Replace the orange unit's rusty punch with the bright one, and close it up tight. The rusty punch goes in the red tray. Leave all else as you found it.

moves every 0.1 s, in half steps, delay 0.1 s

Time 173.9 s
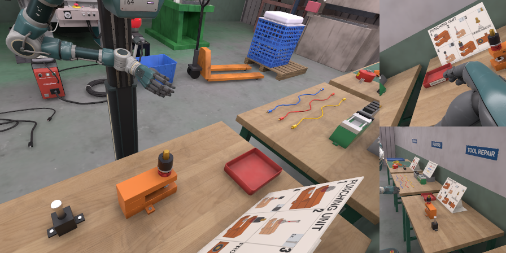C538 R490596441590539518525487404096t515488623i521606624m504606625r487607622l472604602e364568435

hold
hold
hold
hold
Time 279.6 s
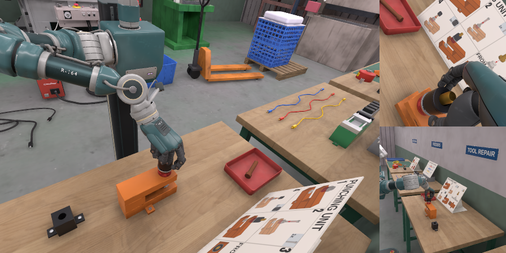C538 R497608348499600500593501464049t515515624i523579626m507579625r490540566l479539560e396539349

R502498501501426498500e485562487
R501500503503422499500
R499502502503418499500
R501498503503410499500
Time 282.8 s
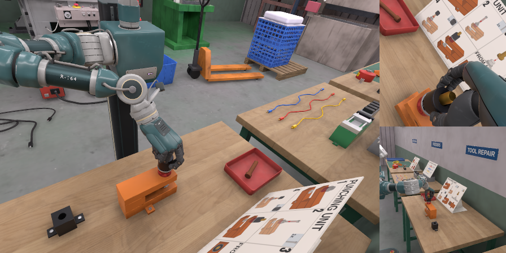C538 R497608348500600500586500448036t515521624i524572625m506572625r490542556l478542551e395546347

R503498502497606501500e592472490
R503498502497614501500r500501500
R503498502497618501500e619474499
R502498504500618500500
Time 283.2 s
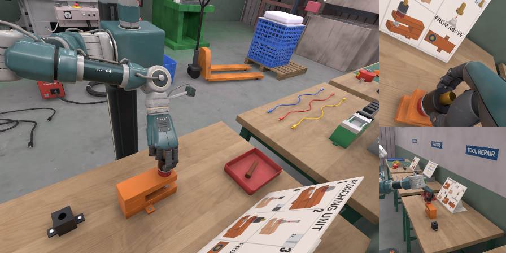C538 R497609348500600500527500404036t514521624i524572625m505572625r490542556l478542551e412542345

R504498505500618500500e610476517
R504498505499618502500t504522494i498489497m501491497e605460531
R504496505498588503500t502510498i499495499m500496499e576460530
R502496504499548502500t500499500i501500500m499500500
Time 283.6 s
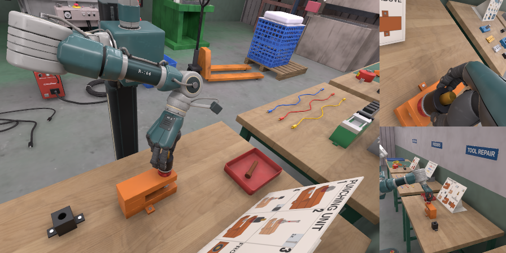C538 R497609348500600500448500414036t513521624i524573625m506572625r490542556l478542551e434537348

Rt501498500i500501500m499500500
Rt501498500m500501500
Rt501498500i499502500m501502500
Rt500496500i500503500m500503500
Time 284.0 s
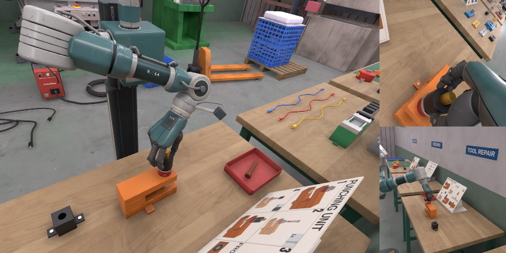C538 R497608348500600500438500421040t513519624i524574625m505574625r490542556l478542551e438535350

R502500504500502500500t501495500i500506500m501505500r500499502l501498502
Rt501497500i500504500r500498506l500499503
R501500503500500500500i500501500m501502500r500500505l501498506
R501500503500482500500r500499503
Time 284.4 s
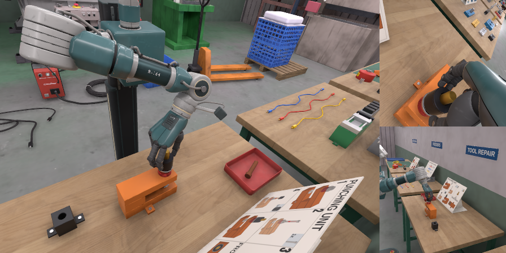C538 R498608349500600500438500422050t514515624i524580625m506579626r490541560l478540554e439535351

R501498503500460500500r500500502l500500503
R499498502502430501500r500500502l500500502e450490492
R497500501502406501500r500500502l500500502
R496500502502392501500r500500502e403500486
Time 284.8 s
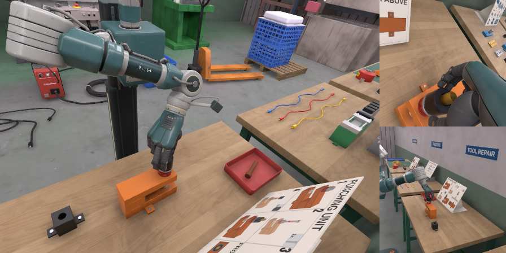C538 R498608348500600500469500405049t514514624i524579625m506579626r490541563l478540558e434534350

R498500503501388498500r500500502
R501498503501386498500r500500502e382522492
R499500502501386498500r500499501
R499500502500394500500
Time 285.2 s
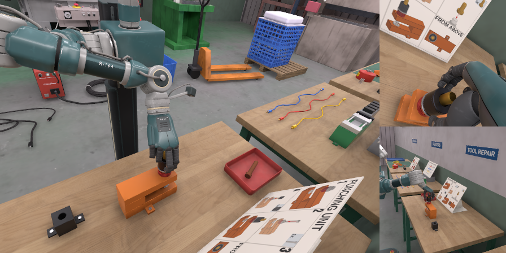C538 R497608348499600500546500411049t514514624i524579625m506579626r490541566l478539559e413536347

R499502502502402501500e421520509
R502500501503410499500
R502498501503418499500e457512507
R502498501502424497500
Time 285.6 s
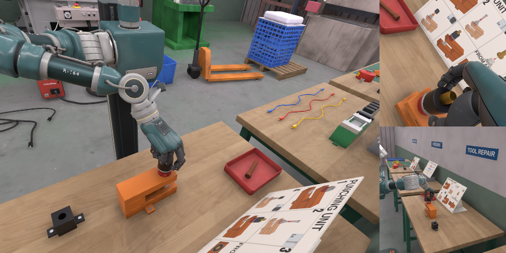C538 R497609348499600500592501460049t514514624i524579625m506579626r490540566l478539559e397540349

R502498501502426497500e483542493
R502500501503424499500
R501500503502420501500
R502500504500414500500
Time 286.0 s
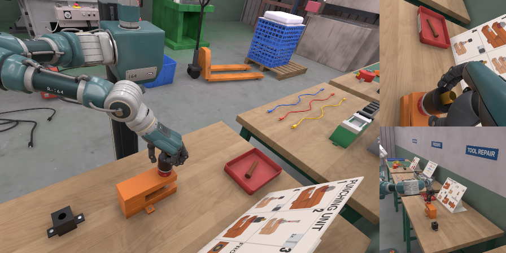C538 R497608348500600500599500512049t514514624i524579625m506579626r490540566l478539559e393547348

R501500503501402498500
R501498503503394499500
R501498503503388499500e585524483
R502500504502386501500
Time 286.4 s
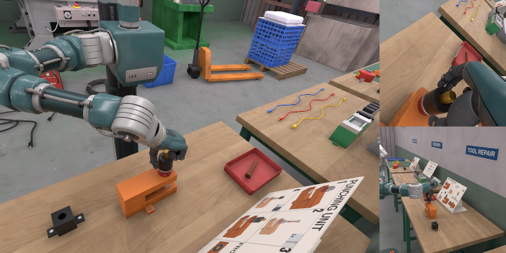C538 R497608348500600500569500572049t514514624i524579625m506579626r490540566l478539559e402555344

R502498504500386500500
R499498504500394500500e598504499
R498498503499410502500
R499498502499434502500t501505500i500495500m500495500
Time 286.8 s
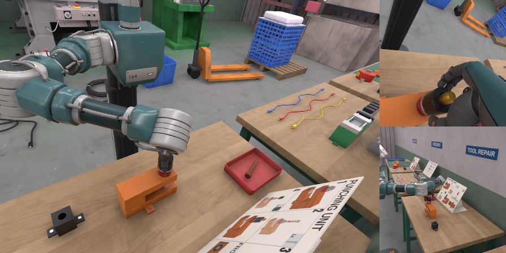C538 R497608348501600501500499600049t514514624i524579625m506579626r490540566l478539559e421558342

R501500503499462502500t501510500
R499500502498484503500t500505500i500495500m500495500
R499500502498500503500t500499500i500495500m500495500
R501500503499516502500t500499500i500499500m500497500
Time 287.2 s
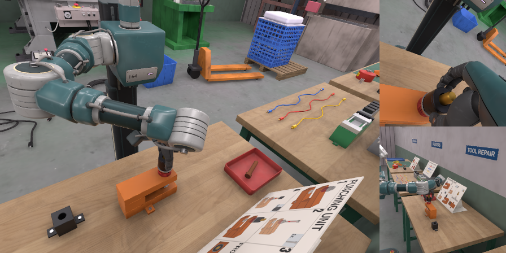C538 R497608348500600500475500597040t514519624i524574626m506574626r490540566l478539559e429558343

R501500503498542499500t502513498i499494499m500494498r500500499
R499500502498568499500t503530492i498487497m499488495r500500497l500500498e443496495
R499500502498594499500t505542484i498480494m499481492l501500497
R499500502497610501500t505540485m499482493r500500497e402494501
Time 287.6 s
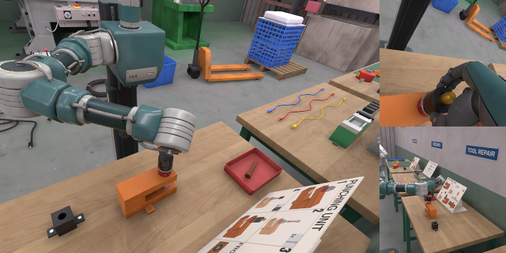C538 R497608348500600500510500600036t514521624i524572625m506572625r490540564l478540558e423558342

R501500503498618499500i498479494m500481493r500500497l501501498e395488508
R501500503498616499500t506536487i497481495m500482494l501500498
R501500503498610499500t506533489i497483496m500484495r500500497l500500498e417476518
R501500503498602499500t505528492i498485497m499486496l500500498e436456522
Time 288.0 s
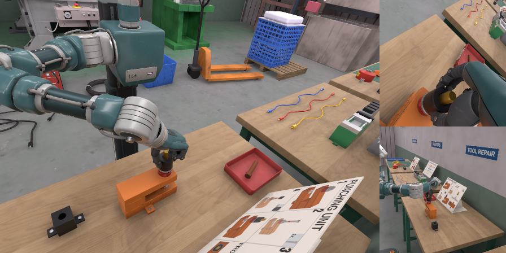C538 R497608348500600500578500562035t514522624i524572625m506572625r490540561l479540555e404555343

R499500504498590499500t504525493i498487497m499488496r500501497l500500498
R499500504498580499500t503523494i498488497m500490497l500501498
R501500503498576499500t503520495i499489497m500491497r500501498l500501498
R501500503497574501500i499490498
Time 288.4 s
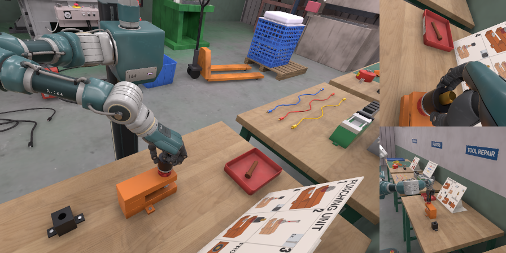C538 R497608348500600500600500505036t515521624i523572625m506572625r490541558l479541552e394547347

R499500504499574502500t503522495i499489498r500501499l500501499e503484502
R501500506500574500500t503525493i498487497m500489496e510514492
R502500504498584499500t503527492i498485497m500488496r499501499e524536483
R502498504497598501500r499501499
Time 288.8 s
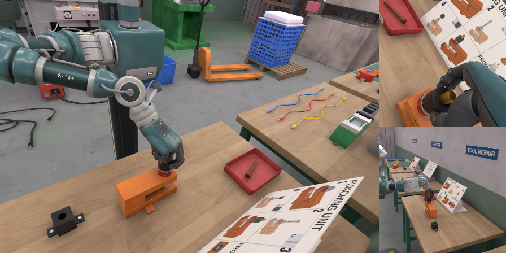C538 R497609348500600501589500455036t515521624i524572625m506572625r490542557l478542551e395543348

R504498505497610501500t503528492m500487496r500502499
R504498505497616501500m500488496
R504498505498618499500e616476497
R505498503497618501500t505526493i499487497m500489497e619472507
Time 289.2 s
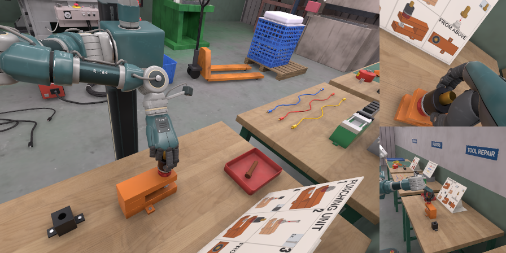C538 R497609348500600500532500405035t513521624i524572625m506572625r490543556l478542551e410544345

R505498503499618502500t505524494i499488497e618476516
R504498505499618502500t506523494m500490497e608466526
R504498505499600502500t504513498i499494499m500494499e586460530
R504496505499560502500t501501500i500499500m500499500
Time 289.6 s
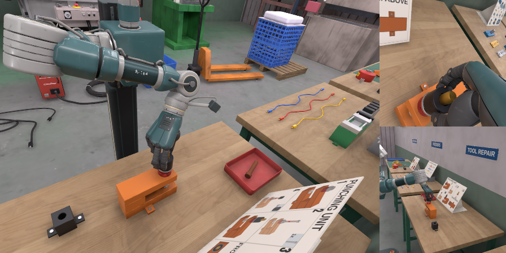C538 R497609348501600500453500412036t513521624i524572625m506572626r490543556l478542551e432538348

R503496502501526503500t500499500i499500500m500500499
Rt501498500i500501500m500500499
Rt501498500i500502500m500501500
Rt501498500i500503500m500502500
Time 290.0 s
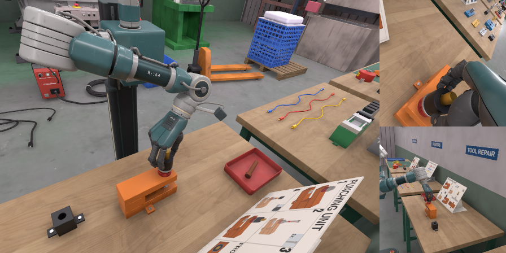C538 R498609348500600500438500422040t512519624i524574626m506575626r490543556l478542551e439535350

Rt501495500i500505500m500506500r500499502l500499501
Rt502496500m500506499r500498506l500500503
R499500504m500502500r500498504l500499503
R499500504500498500500t501500500m500499500r500497504l501498506
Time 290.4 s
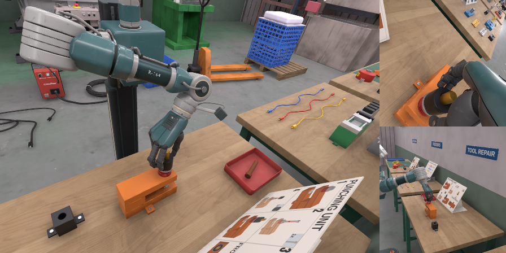C538 R498608348500600500438500422050t514515624i524579626m506580625r490542559l478541553e439535350

R501500503500480500500r500498504
R501500503500458500500l500500503
R499498502501428498500l500500502e446486494
R497498501501404498500r500500502
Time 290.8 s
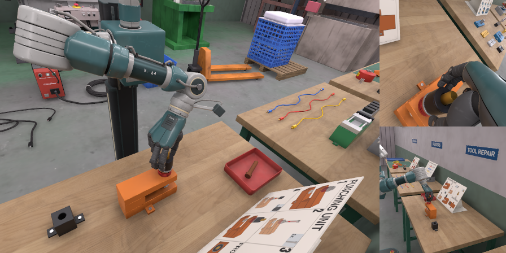C538 R498609349500600500454500411049t514515624i524579626m506579625r490539564l478540558e437535350

R496498502500390500500
R498500503502386501500r500501501e390516487
R499500502502386501500r500501501
R500500500501388498500e382530499
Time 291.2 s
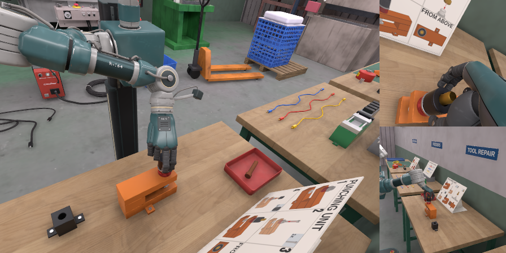C538 R497609348499600501529501404049t514515624i524579626m506579625r490540565l478539559e418535348

R499502502501394498500
R501500503501402498500e423518510
R501500503503412499500
R502500501503420499500
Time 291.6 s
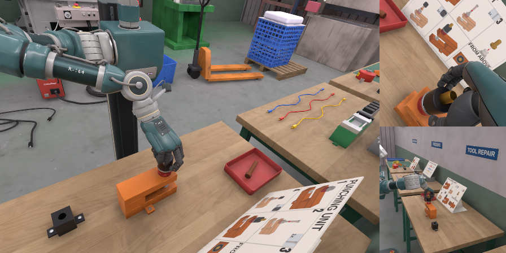C538 R497609348499600500586501448049t514515624i524579626m506579625r490540566l478539559e399539348

R500500500501424498500
R502498501501426498500e484544491
R501500503503422499500
R501500503503420499500
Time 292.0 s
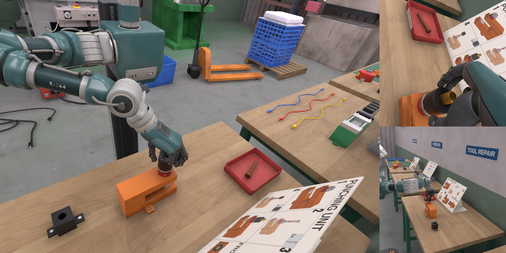C538 R497608348500600500600500499049t514515624i524579626m506579625r490540566l478539559e393545348

R502500501501414498500
R502500504500404500500
R502500504502396501500e567534480
R502498504503390499500
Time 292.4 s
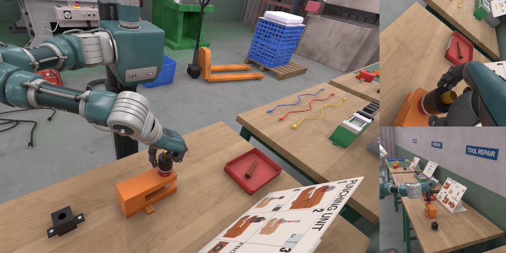C538 R497609348500600500581500559049t514515624i524579626m506579625r490540566l478539559e399554345

R501498503503388499500e596516488
R501500503500386500500
R501498503500394500500e599502500
R501498503499412502500
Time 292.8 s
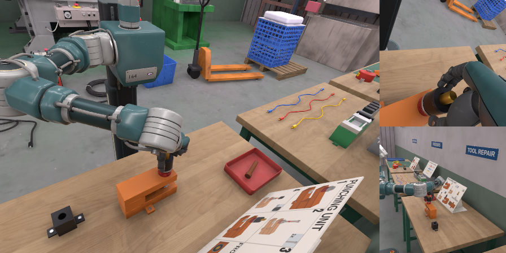C538 R497609348501600500516499599049t514515624i524579626m506579625r490540566l478539559e417558342

R498498503499434502500t501505500i500495500m500495500
R498500503499462502500t501510500i500489500m500490500
R499500502499482502500t500512500i500487500m500488500
Rt500499500i500493500m500494500
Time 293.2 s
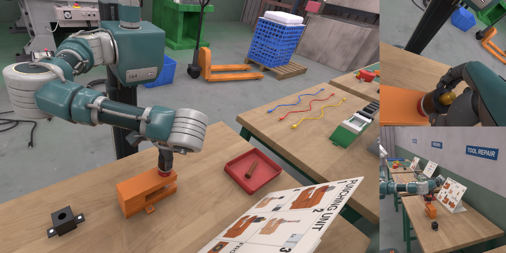C538 R497609348501600501476499597038t515519625i524573626m506573626r490540566l478539559e429558343

Rt501512498i499494498m500495498r500500499
Rt502529491i497487495m499488494r500500497l501500498
Rt504543483i497480493m499481491
R502498501499504502500t504541484i497479493r500500497l501500497
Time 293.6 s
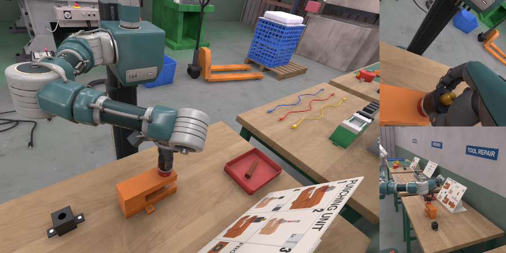C538 R497609348500600501475499597035t515521624i524571625m506572625r490540564l479539558e430558343

R501498503499510502500t505540484i497477493m500479492r500500497
R501498503498524499500l500500498
R501498503498550499500r500500497l500500498e459494496
R501500503498574499500
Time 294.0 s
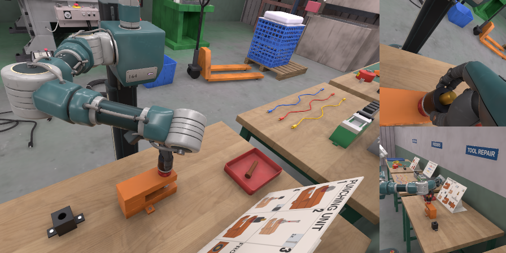C538 R497609348500600500486500599034t515522624i524571625m506572625r491540561l479539555e428558343

R501500503498590499500r500500497l500501498
R501500503498600499500e410498501
R501500503500604500500t504539484r499501498l500501498
R501500503498606499500e410480514
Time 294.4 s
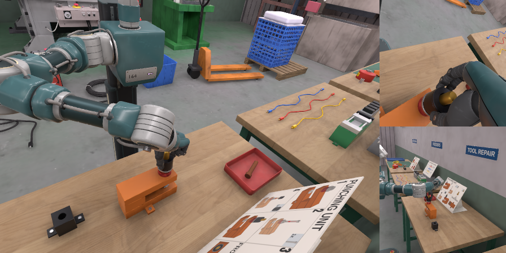C538 R497609348500600500549500587034t515522624i524571625m506572625r491540558l479540553e413558342

R501500503497606501500
R501500503497600501500t504538485m500480492r500501499l500501499e433466520
R502500501498590499500e455454520
R500500500498582499500
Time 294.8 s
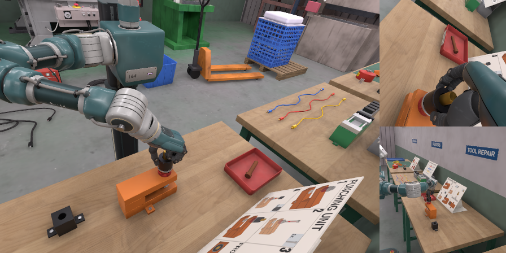C538 R497609348500600500594500533034t515522624i524571625m506571625r490541557l478541552e397552345

R500500500498578499500i497479494m500481493r500502499
R499500502499576502500
R501500503499574502500e506488502
R501500503497578501500t505537486e515510493
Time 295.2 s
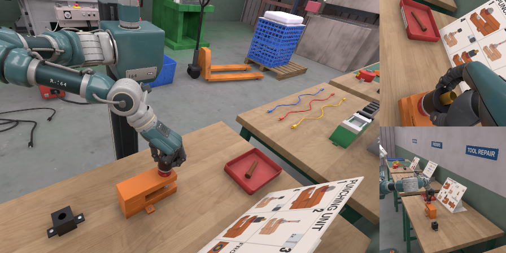C538 R497609348500600500598500480034t514522624i525571625m507572625r490543556l478542551e393543349

R501500503498586499500
R502498504498590499500
R502498504497590501500t505536486i496480494
R505498503499586502500m499482493e578476493
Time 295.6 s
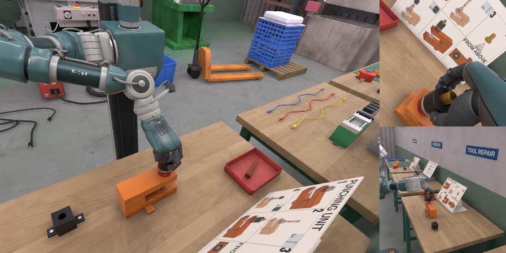C538 R497609348500600500570500429035t515521624i525571625m507572625r490543556l478542551e399543347

R505498503500578500500
R503498502500572500500
R502498504499566502500t510537486m499481493e567482502
R502496504499562502500
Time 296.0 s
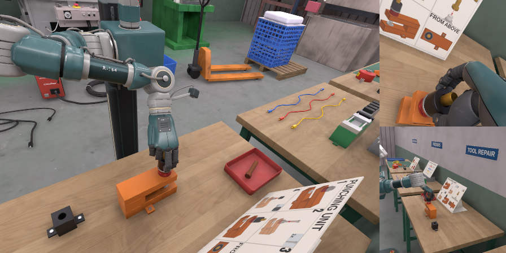C538 R498609348501600500524500403034t509521624i525570625m506572625r490543556l478542551e414540346

R502496504499560502500
R502496504500554500500t514537487
R501496503500540500500t518536487
R498496503500526500500
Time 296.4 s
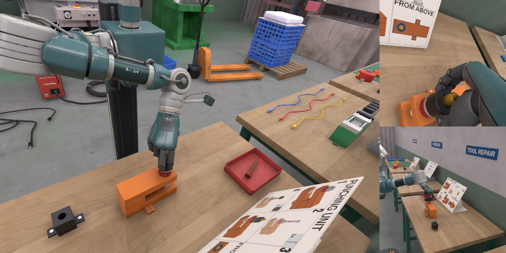C538 R499609348500600500486500401033t503522623i525568625m507573626r490543556l478542551e427538347

R499498504500492500500t523535488i496484495
hold
Rt523535488i496483495m499481493
hold
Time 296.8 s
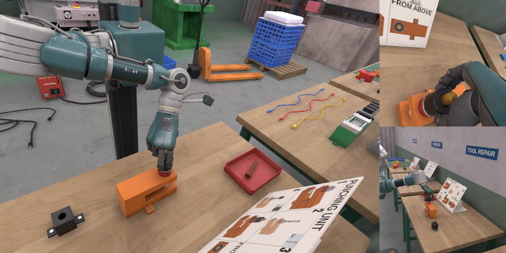C538 R498609348501600500488500401034t507522623i525570625m506572625r490543556l478542551e426538347

Rt522536487
R502500504500500500500t523536487m499482493
hold
Ri496481494
R503500502
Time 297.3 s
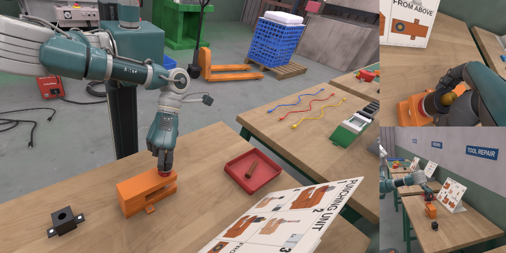C538 R498609348500600500490500401034t509521624i524570625m507572625r490543556l478542551e426538347

Rt514526493i497487497m499487496
Rt505508499i500496499m500496499
Rt500499500i501500500m500501500
Rt501499500i501501500m500501500
Rt501499500i500502500m500502500
Rt501499500i500503500m500502500
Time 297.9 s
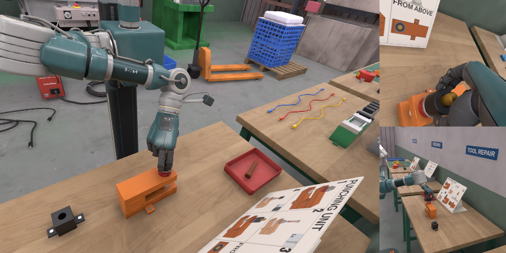C538 R498609348500600500489500401039t508519624i525571626m506574626r490543556l478542551e426538347

Rt503494500i499506500m500506500r500499502l500499501
Rt505490500i499509500m500510499r500498504
Rt505494501m500507500r500497505l501498505
Rm500501500r500499506l500500504
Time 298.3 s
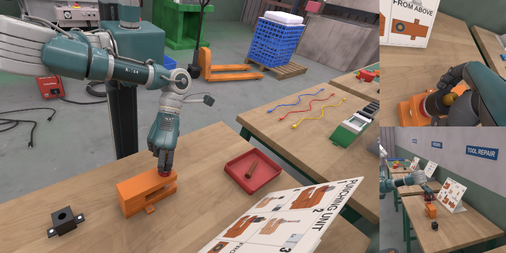C538 R498609348500600500489500401050t511513624i524578626m506580626r490542558l478541552e427538347

R501496503t502499500i500503500m500501500l500499503
R502486504500502500500t501494500i500508500m500506500r500500504l500500502
R502472504t501488500i500513500m500512500
R502450504t501485500i500515500m500515500r500500502l501500502
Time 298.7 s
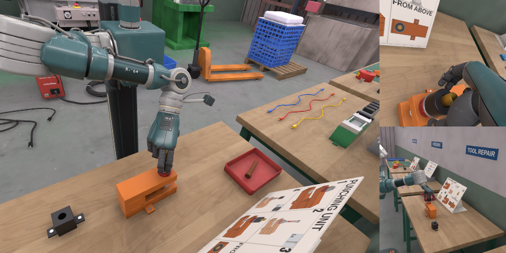C538 R498608348500600500488500401060t514509624i524584626m506585626r490541564l478540556e427538347

R499430504498500499500t501499500i500501500m500501500
R495412507493500493500t500499500i500501500m500502500e475460515
R490406515486500485500t500495500i500505500m500506500l500500501e466456518
R479410524473500472500t500487498i500510499m500513499e453460519
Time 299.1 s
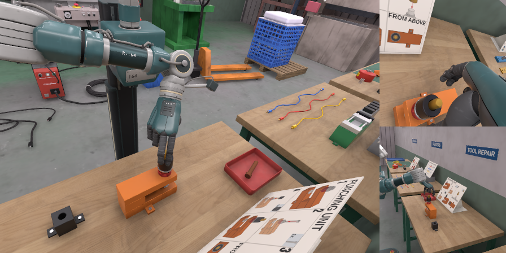C538 R498595349502600498488498401078t515501625i524593626m506593626r490541566l479540558e424532349

R472422530464500463500i500509498e448468515
R468432532462500460500
R472440530464500463500
R481456524473500472500
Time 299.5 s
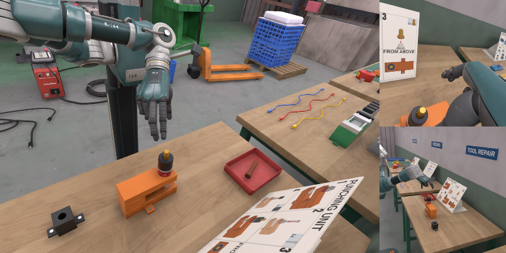C538 R494578353525594476485480403096t515488623i524604625m507606625r490541566l479540559e414525352

R489472516484500481500
R496488509491500492500
hold
hold
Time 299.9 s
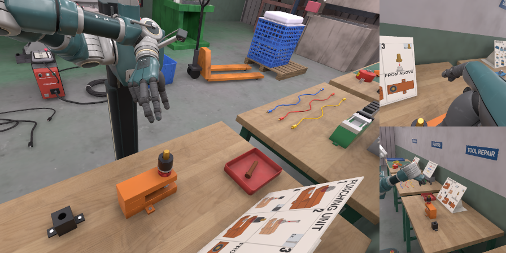C538 R491571356538585464481469407096t515488623i524605625m507606625r490541566l479540559e411523354

hold
hold
hold
hold
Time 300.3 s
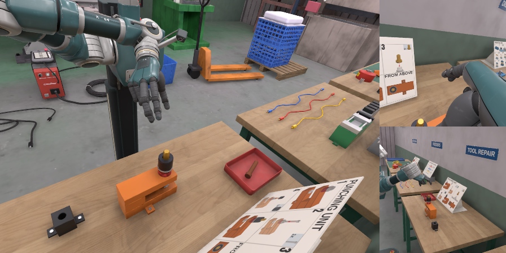C538 R491571356538585463481468407096t515488623i524605625m507606625r490541566l479540559e411523354

hold
hold
hold
hold
